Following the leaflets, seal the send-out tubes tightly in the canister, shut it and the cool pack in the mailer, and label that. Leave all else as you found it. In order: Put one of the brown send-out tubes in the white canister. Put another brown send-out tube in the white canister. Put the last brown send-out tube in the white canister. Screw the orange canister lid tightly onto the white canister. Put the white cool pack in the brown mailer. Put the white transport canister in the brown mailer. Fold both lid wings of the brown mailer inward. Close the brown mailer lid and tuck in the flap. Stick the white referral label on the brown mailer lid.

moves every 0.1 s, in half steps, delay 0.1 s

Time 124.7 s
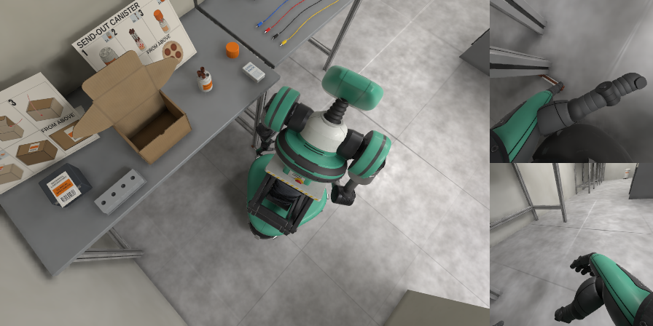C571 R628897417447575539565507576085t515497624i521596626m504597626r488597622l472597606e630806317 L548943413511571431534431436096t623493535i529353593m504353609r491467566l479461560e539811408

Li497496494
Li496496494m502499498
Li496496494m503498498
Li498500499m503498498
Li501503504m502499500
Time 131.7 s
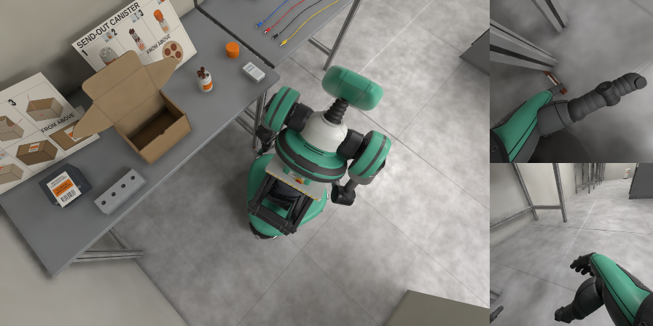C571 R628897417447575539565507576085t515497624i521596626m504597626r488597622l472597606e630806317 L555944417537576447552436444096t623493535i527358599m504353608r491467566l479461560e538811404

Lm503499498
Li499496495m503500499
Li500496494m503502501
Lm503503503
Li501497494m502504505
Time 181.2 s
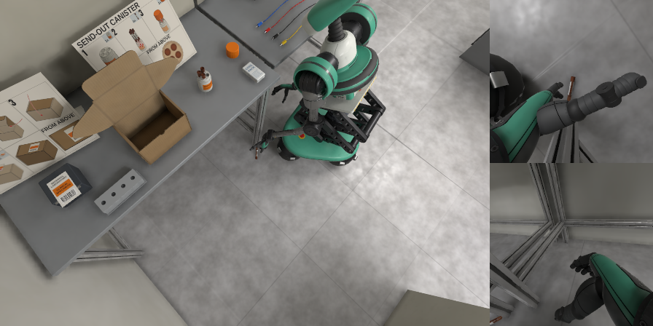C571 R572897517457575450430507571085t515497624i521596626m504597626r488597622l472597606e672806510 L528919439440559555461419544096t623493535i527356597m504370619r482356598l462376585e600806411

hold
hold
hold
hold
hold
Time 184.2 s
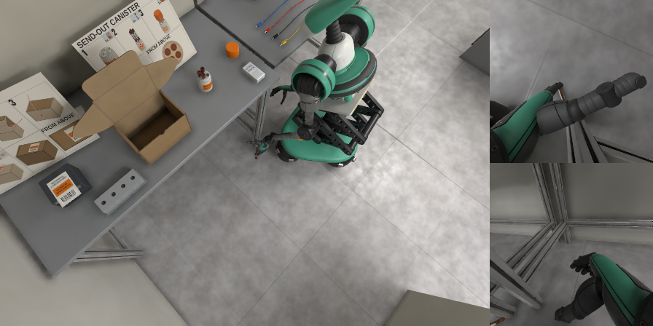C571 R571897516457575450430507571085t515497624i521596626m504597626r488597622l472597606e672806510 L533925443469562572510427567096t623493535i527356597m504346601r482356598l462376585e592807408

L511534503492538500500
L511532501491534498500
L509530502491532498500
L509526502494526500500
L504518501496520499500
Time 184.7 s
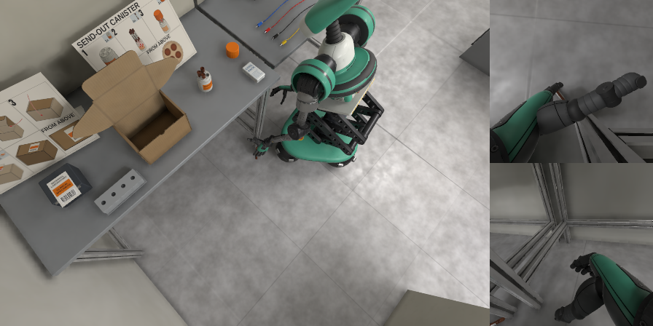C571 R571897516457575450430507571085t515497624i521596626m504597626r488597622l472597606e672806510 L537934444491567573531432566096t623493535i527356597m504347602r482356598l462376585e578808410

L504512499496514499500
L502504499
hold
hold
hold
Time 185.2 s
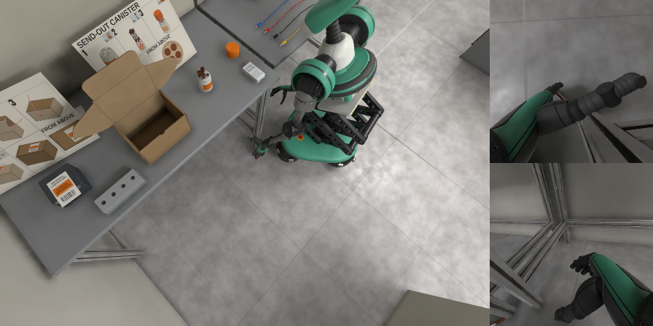C571 R571897516457575450430507571085t515497624i521596626m504597626r488597622l472597606e672806510 L538936444497569572536433565096t623493535i527356597m504347602r482356598l462376585e576808411

L502508499
L501514496
L500518494
L500516492
L503514495
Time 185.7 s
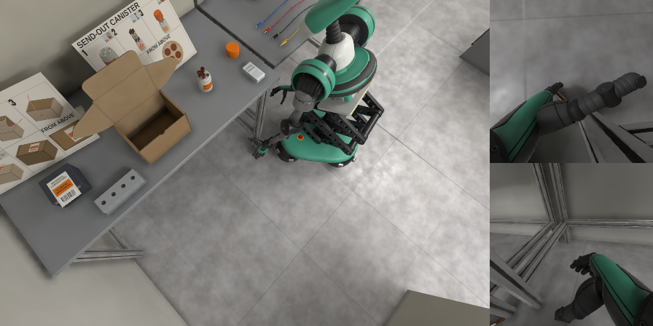C571 R571897516457575450430507571085t515497624i521596626m504597626r488597622l472597606e672806510 L538939443497569573536433565096t623493535i527356597m504347602r482356598l462376585e570809417

L498508494
L497504497499496498500
L499502498499490498500m496501502
L500502500501484498500m496502503r501499500
L504502501503480495500m495502503
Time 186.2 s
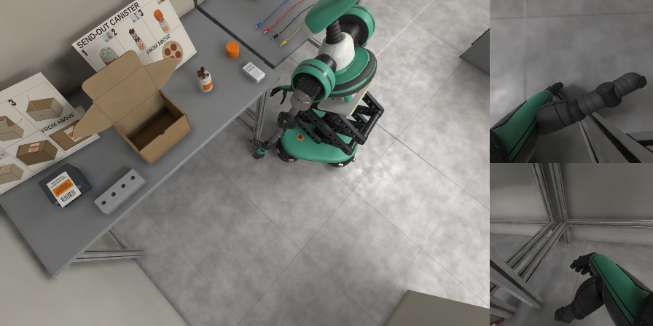C571 R571897516457575450430507571085t515497624i521596626m504597626r488597622l472597606e672806510 L537941442494569572534433567096t623493535i527356597m506347603r482356598l462376585e568810424

L502500501506474492500m493501501
L505500503508470492500m492499499r500499499
L504498501508466492500m491496494r500496495
L507496502508462492500m490496494r501496495
L506494500509460494500m489496494r503496494
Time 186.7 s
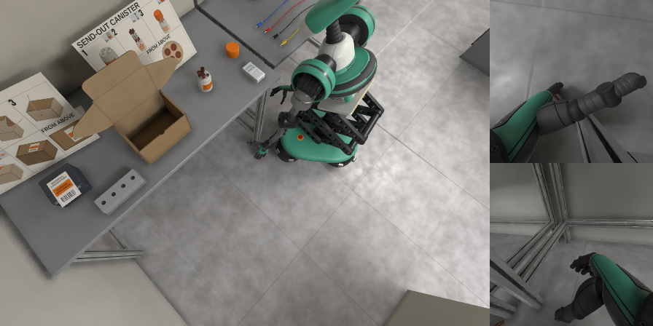C571 R571897516457575450430507571085t515497624i521596626m504597626r488597622l472597606e672806510 L537941442482567572517430570096t623493535i527356597m505347603r481353595l462376585e569810423

L504494501509462494500m489496494r505496494
L502494499509462495500m491496494r507499498
L500494500509462495500m495496494r510504506
L504496499507462496500m498496494r512509512
L502496499507464496500m499496494r512509512
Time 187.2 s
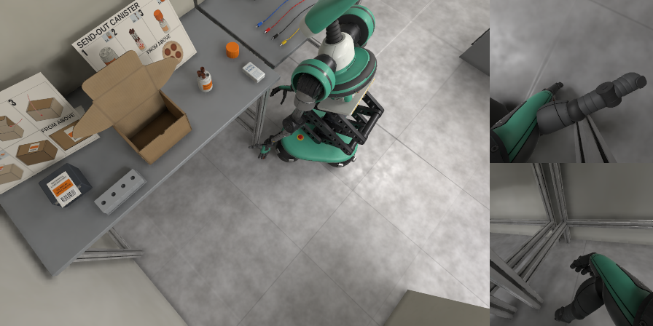C571 R571897516457575450430507571085t515497624i521596626m504597626r488597622l472597606e672806510 L537940442461564566488425565096t623493535i527356597m503343597r481348588l462376585e578811421

L504496499507466496500m498496494r511510511
L504496499507468496500m495498497r508510511
L504498499505472497500m494502503r500507507
L500498500504478499500m500504507r493499500
L502500499502486499500m502505507r492494494
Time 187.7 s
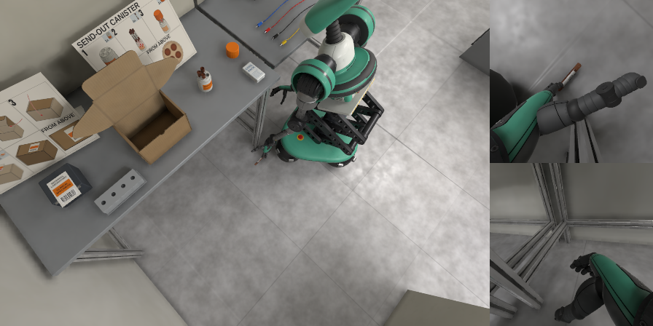C571 R571897516457575450430507571085t515497624i521596626m504597626r488597622l472597606e672806510 L537939441447563556468423556096t623493535i527356597m500340593r490363605l462376585e583811424

Lm504504506
Lm502504505r497496496
hold
hold
Lr500499498
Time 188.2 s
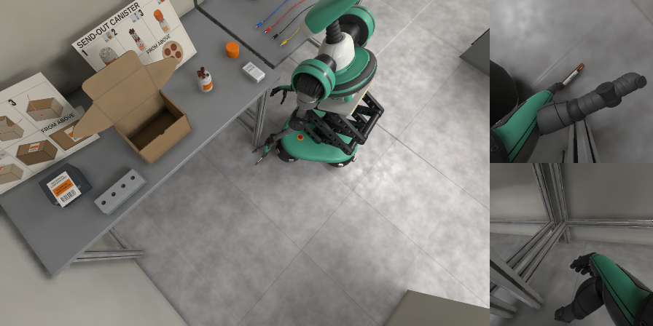C571 R571897516457575450430507571085t515497624i521596626m504597626r488597622l472597606e672806510 L537939441444563554466423554096t623493535i527356597m504347602r482355598l462376585e584811425

hold
Lr500497496e495500489
L499498502
L501496502
L502488501i500501500
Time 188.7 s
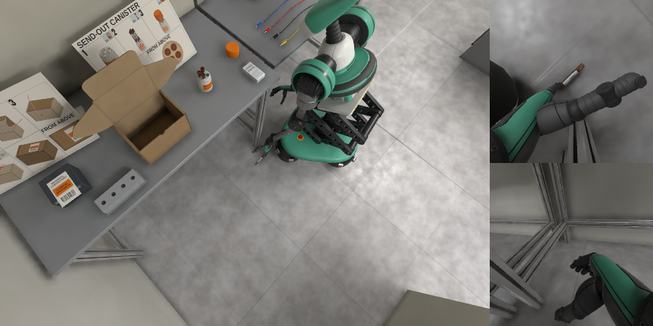C571 R571897516457575450430507571085t515497624i521596626m504597626r488597622l472597606e672806510 L537939441444563554466423554096t623493535i527356597m504347602r482354596l462376585e584811423

L504482501
L506476500i500499500
L500474492502500499500i500499500
L491476475505500495500
L482480465506500492500i500499498
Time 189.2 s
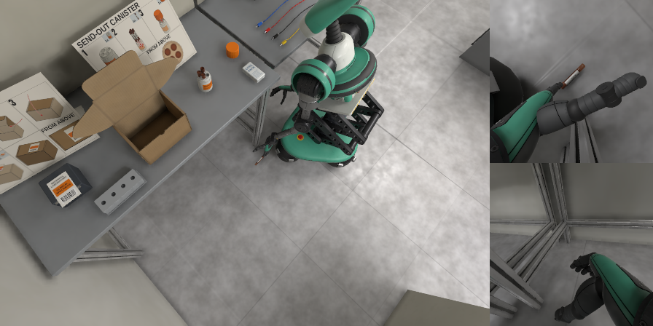C571 R571897516457575450430507571085t515497624i521596626m504597626r488597622l472597606e672806510 L538934440445563555465423553096t623493535i527357598m504347602r482353595l462376585e592809418

L479482462506500490500i500496495
L483484467506500490500e483490451
L486486473504500493500e485490460
L491490484e489494476
Le495496491
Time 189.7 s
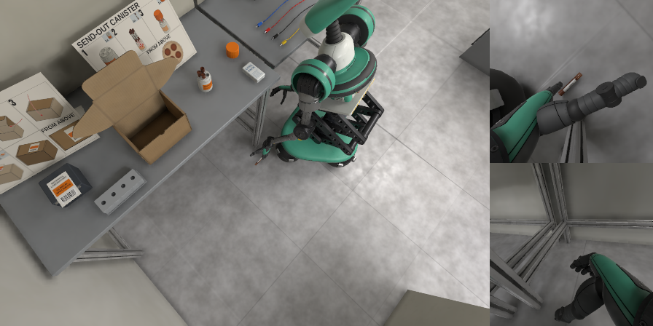C571 R571897516457575450430507571085t515497624i521596626m504597626r488597622l472597606e672806510 L534931433449564557459424550096t623493535i527354594m504347602r482353595l462376585e590808409

L499498498
hold
hold
B500501499
B500510491
B502525476
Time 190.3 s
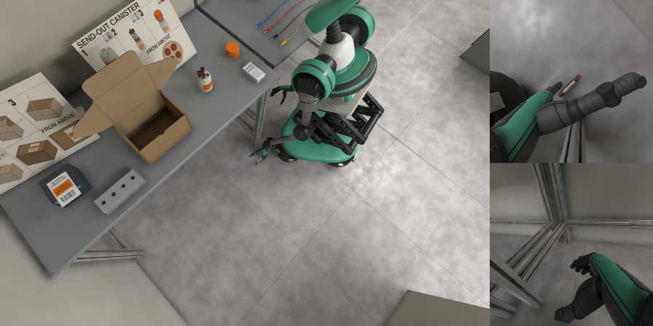C571 R571897516457575450430507571085t515497624i521596626m504597626r488597622l472597606e671806509 L533930432449564557459424550096t623493535i527354594m504347602r482353595l462376585e588807407

B503540462
B504547456
B503544458
B502532469
B501515485
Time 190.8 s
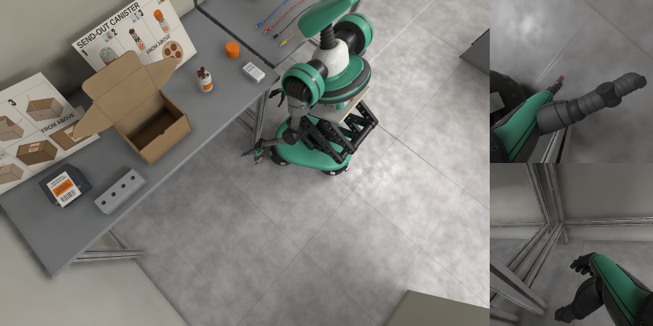C571 R567897510451575456440507580085t515497624i521596626m504597626r488597622l472597606e665806490 L519930432457564563466423555096t623493535i527354594m504347602r482353595l462376585e569807400

L500498500500500500500
hold
hold
hold
hold
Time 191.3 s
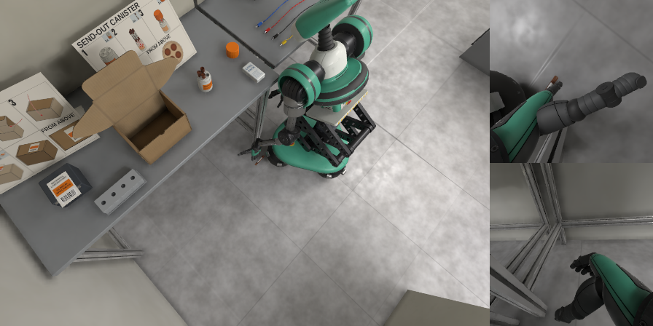C571 R566897510450575457441507580085t515497624i521596626m504597626r488597622l472597606e665806489 L517930432458564564467423555096t623493535i527354594m504347602r482353595l462376585e568807400

hold
L504502499498508501500
L509504495496516501500
L514508492495526503500
L520510490495532503500
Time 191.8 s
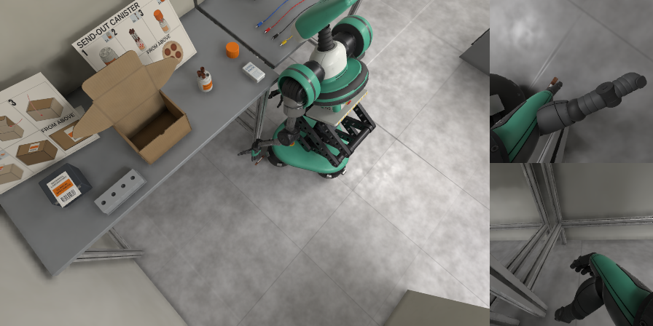C571 R566897510450575457441507580085t515497624i521596626m504597626r488597622l472597606e665806489 L518931431462565566471424559096t623493535i527354594m504347602r482353595l462376585e567807399

L520510490493536504500
L522510490492538502500
L520510490492538502500
L522510490492538502500
L523510492491536505500
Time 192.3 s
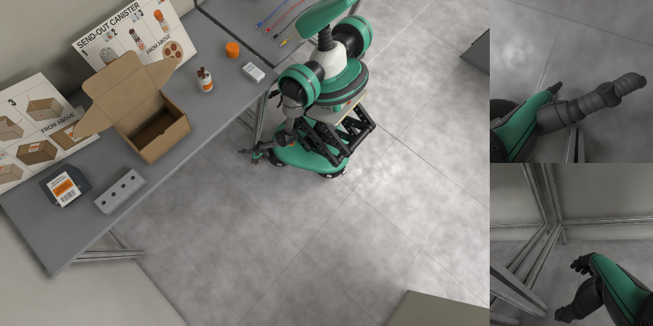C571 R566897510450575457441507580085t515497624i521596626m504597626r488597622l472597606e665806489 L524934429482569570494428569096t623493535i527354594m504347602r482353595l462376585e563806397

L521510492493536504500
L519510495494532502500
L515510494494526502500
L514514496496518501500
L508518500498510501500
